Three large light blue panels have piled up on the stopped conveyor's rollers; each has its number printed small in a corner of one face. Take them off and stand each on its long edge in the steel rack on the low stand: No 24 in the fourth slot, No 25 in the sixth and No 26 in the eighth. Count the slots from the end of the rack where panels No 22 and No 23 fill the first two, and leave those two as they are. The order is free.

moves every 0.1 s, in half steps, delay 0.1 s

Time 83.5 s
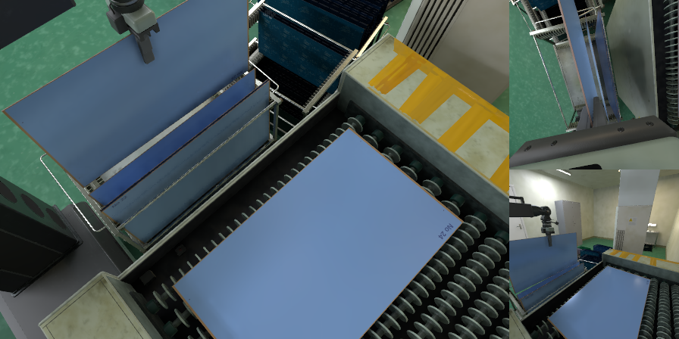C566 R433668395496600496568500426002e417600380

R499550499e501544499
R499548499e503544500
R499536499e504542502
R500520500e504526502
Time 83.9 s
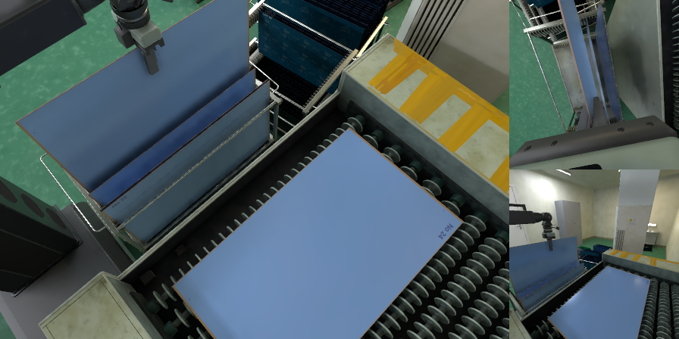C566 R433678394496600496568500426002e417610380

Re503510500
hold
hold
hold
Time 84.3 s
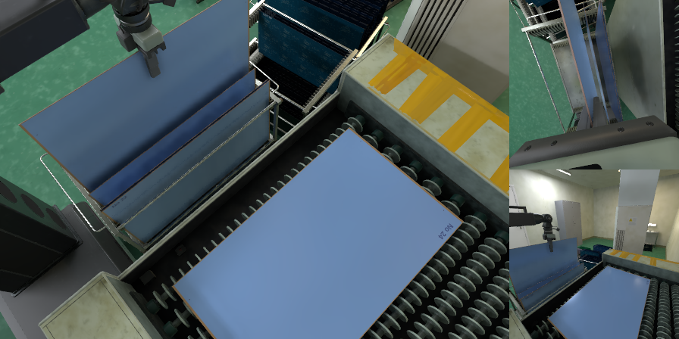C566 R433680395496600496568500426002e417613380

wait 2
R499500499e501506501
R499502499e501508501
R500504500e503510500
R500506500e503510500
R499506499e503512500
R499506499e501512501
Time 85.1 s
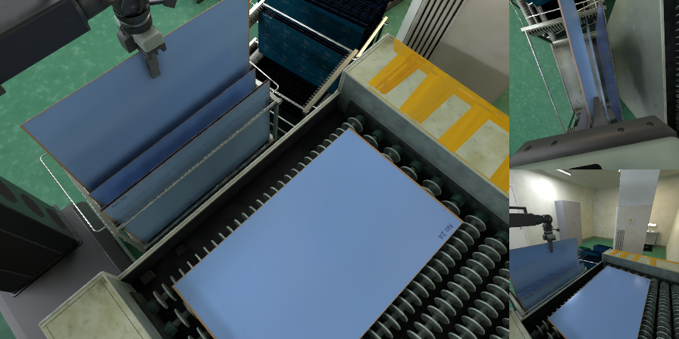C566 R433681395496600496568500426002e417614380

R500506500e503512500
R500508500e504514502
R499508499e503514500
R499508499e501514501
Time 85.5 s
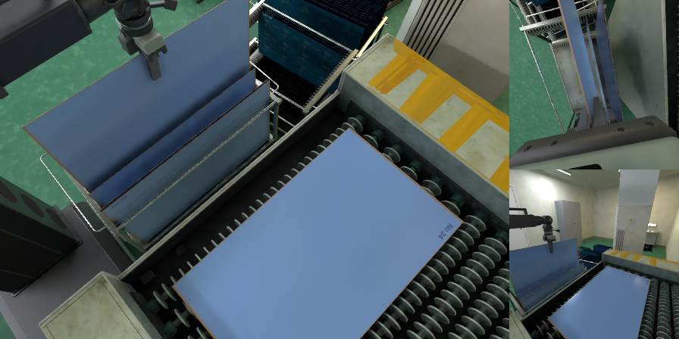C566 R433683395496600496568500426002e417616380

R500508500e501514501
R500508500e503514503
R500508500e503514500
R499508499e503514500
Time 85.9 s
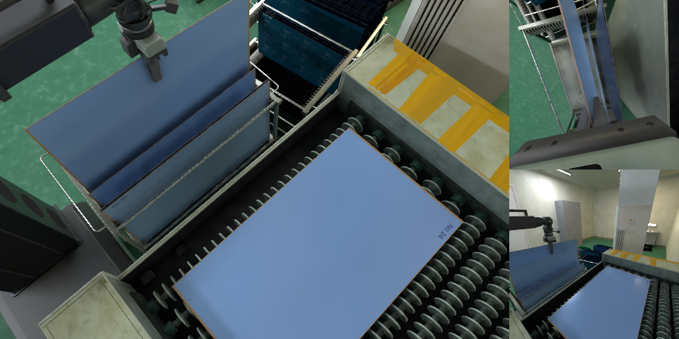C566 R433685395496600496568500426002e417618380

R499506499e503512500
R500504500e501510501
R500502500e503508503
R500502500e501508501
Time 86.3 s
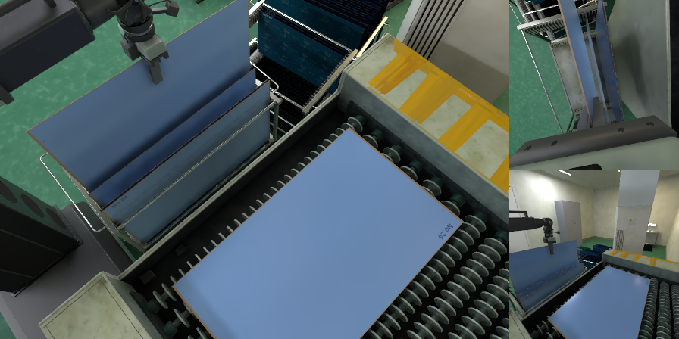C566 R433686394496600496568500426002e417619380

R499502499e501508499
Re501506499
hold
hold
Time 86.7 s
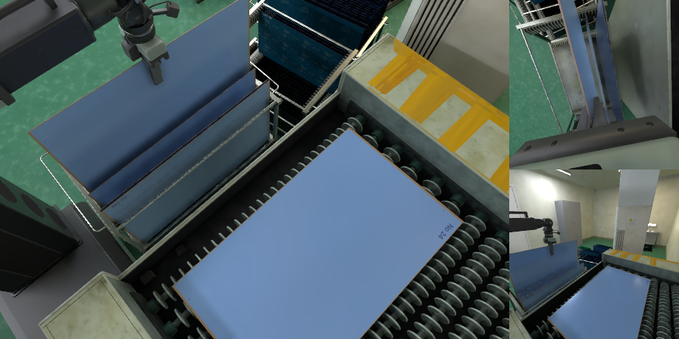C566 R433687394496600496568500426002e417620380

R503498503
R505498506501500499500
R503498503503500497500
R499500499504500496500
R496500496506500495500
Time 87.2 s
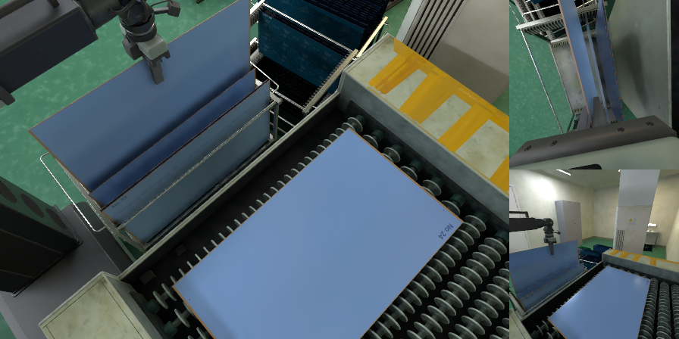C566 R434687395496600496568500426002e418620381

R493500493506500495500
R489500491506500495500
R488500490
R490500492502500496500
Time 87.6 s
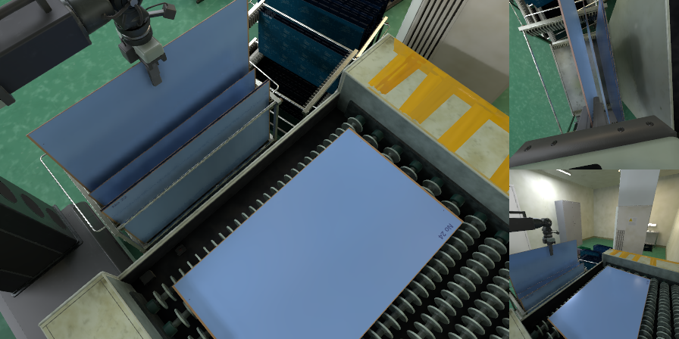C566 R432687393498600499568500426002e415620377

hold
hold
hold
R501498499
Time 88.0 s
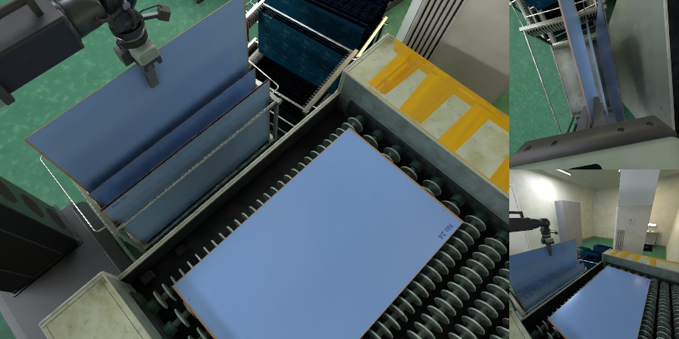C566 R431687393500600499568500426002e413620376

hold
R500500500e501506499
R500506500e500512500
R499516499e500522500
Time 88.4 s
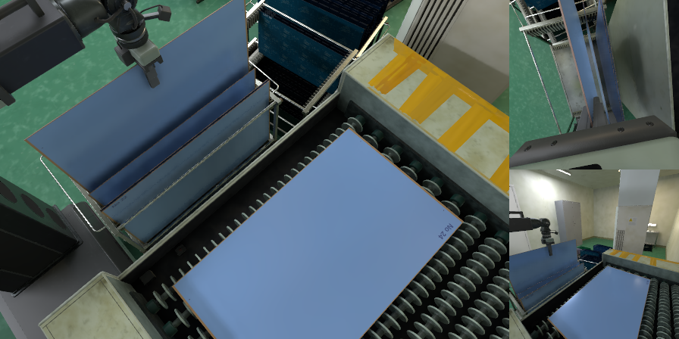C566 R431687393500600500568500426002e413620376

R499526499e500532500
R500534500e500536500
R500542500e500540500
R500550500e500544500
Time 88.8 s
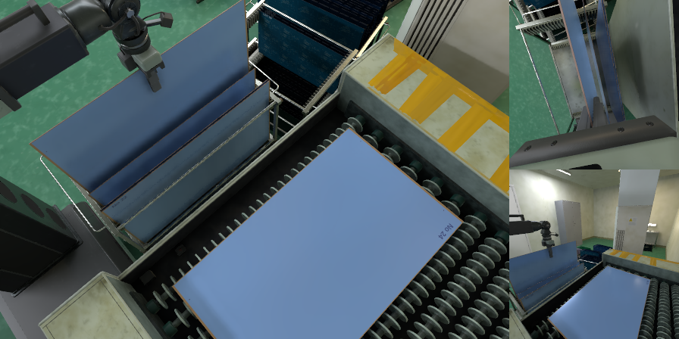C566 R431693393500600500568500426002e413626376

R499552499e500544500
R499552499e500544500
R500550500e500544500
R500550500e501542499
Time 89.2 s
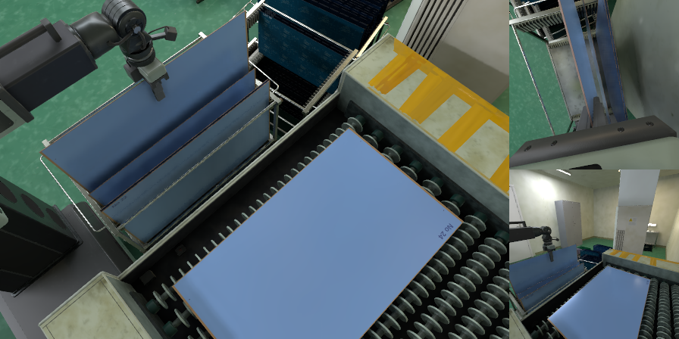C566 R431703393500600500568500426002e413636376

R499550499e500544500
R499550499e500544500
R500552500e500542500
R500552500e501544499
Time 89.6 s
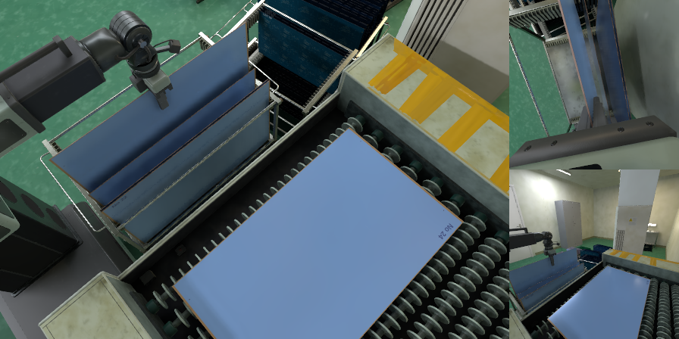C566 R431713392500600500568500426002e413646376

R500552500e501544499
R500552500e500544500
R499552499e500544500
R499552499e500544500
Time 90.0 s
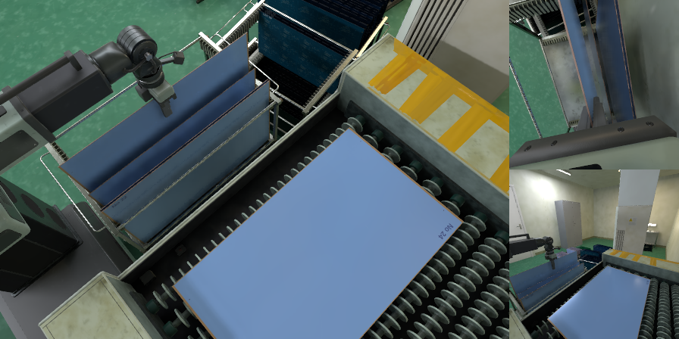C566 R431723393500600500568500426002e413656376

R500550500e501544499
R500552500e501544499
R500552500e500544500
R500552500e500544500
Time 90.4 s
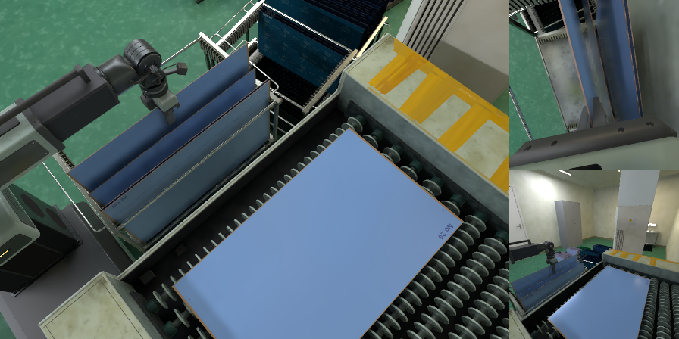C566 R431733393500600500568500426002e413666376

R500550500e500544500
R500552500e500544500
R500550500e500544500
R500548500e500542500
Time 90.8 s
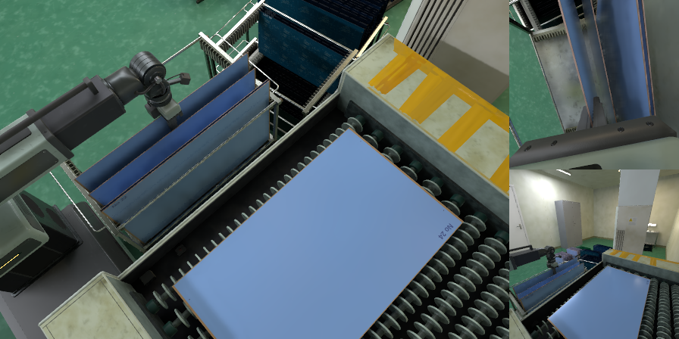C566 R431743393500600499568500426002e413676376

R500544500e501544499
R500532500e501538499
R500520500e503524500
R500508500e501514501
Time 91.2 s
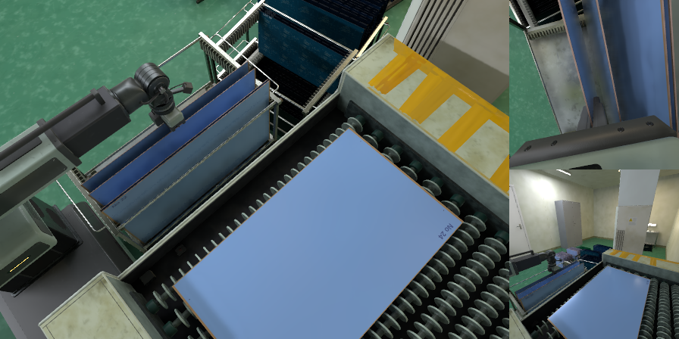C566 R431752393500600500568500426002e413685375

Re501506501
hold
hold
R500496500500500500500
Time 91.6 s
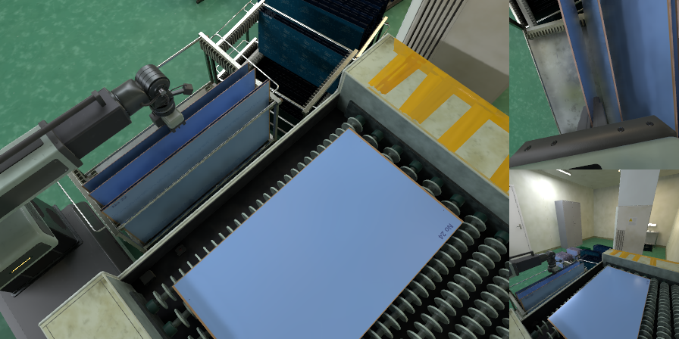C566 R431753393500600500568500426002e413686376

hold
hold
hold
R500502500500500500510
hold
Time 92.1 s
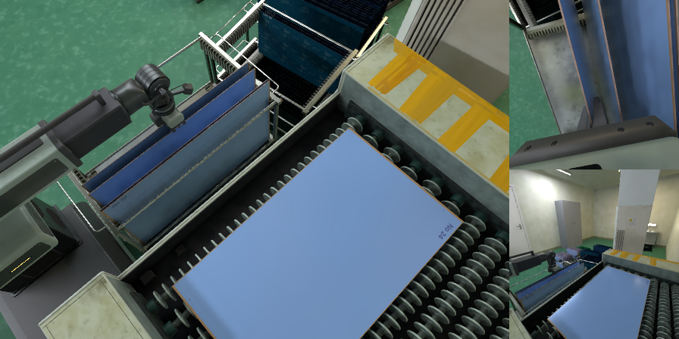C566 R431753393500600500568500426002e413685376

hold
hold
hold
hold
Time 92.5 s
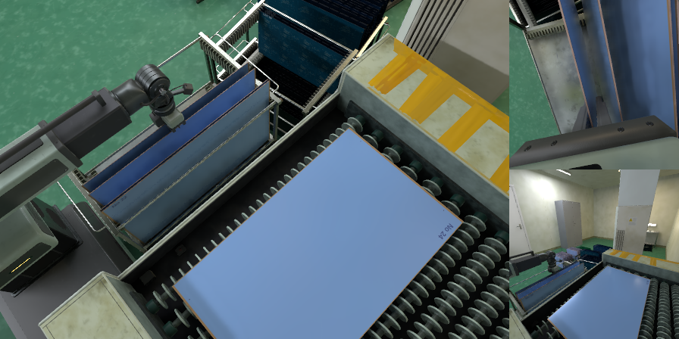C566 R431753393500600500568500426012e413686376

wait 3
R499500499
hold
hold
R507500505504500496500
R514500512509500492500
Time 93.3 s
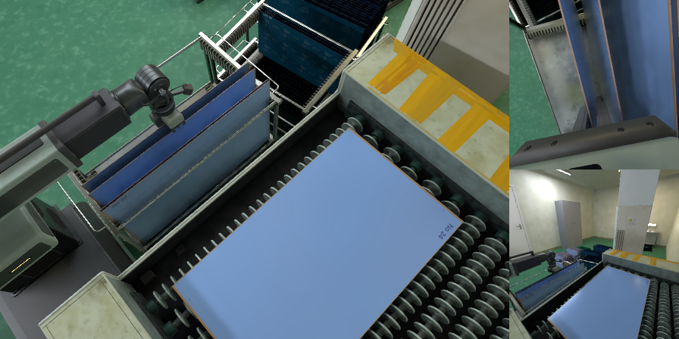C566 R431753392500600500568500426012e413686376

R522498521513500485500
R531492528521500478500
R534486531525500474500
R535480533525500471500
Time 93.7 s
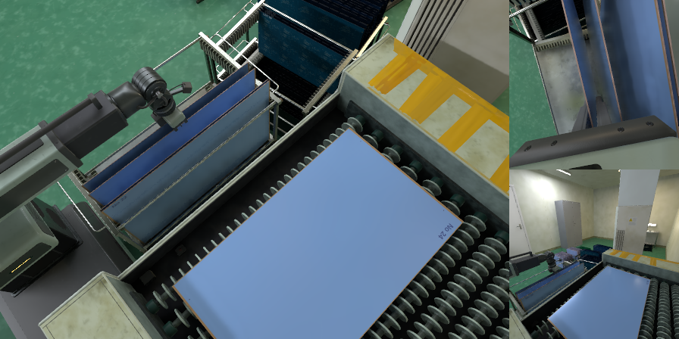C566 R436752397511599510568500426012e410686373

R537472534525500471500
R538466533527500470500
R537460531527500470500
R534454531525500471500
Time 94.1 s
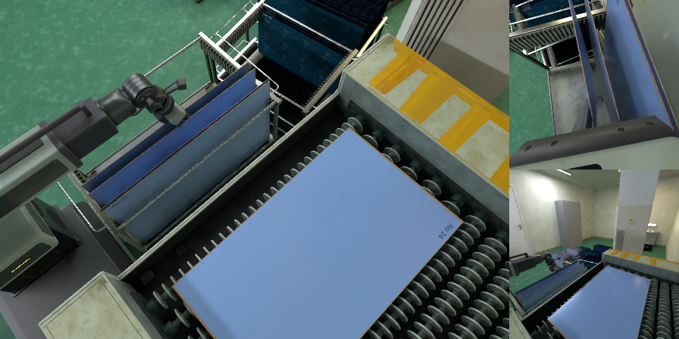C566 R444747404531591528568500426012e405686368

R533450530525500471500
R531444528527500470500
R527438527527500470500
R527434524525500471500
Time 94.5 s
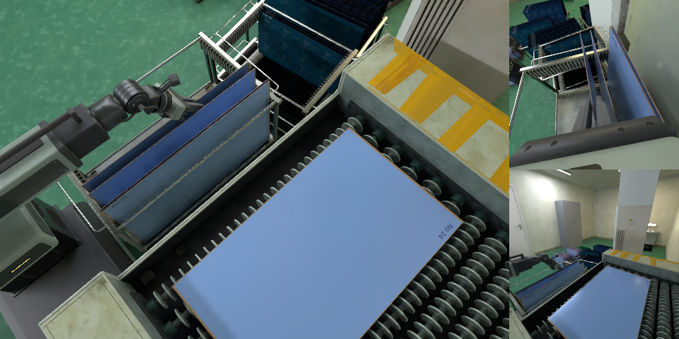C566 R451737411548576544567499426012e400686364

R535436512523500471500
R545440496517502471500
R561450474507506472500
R577462457498510474500
